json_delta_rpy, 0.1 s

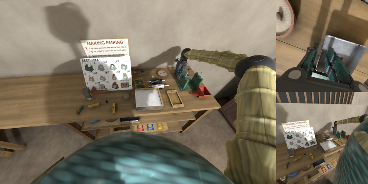R 971 -294 37, 1 1 -100, 36 -93 -1, 30. Camera 126 11 675, 63 10 -77, 15 -99 0

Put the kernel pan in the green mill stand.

{"arm": {"position": {"x": 0.5, "y": 0.1, "z": -2.0}}}
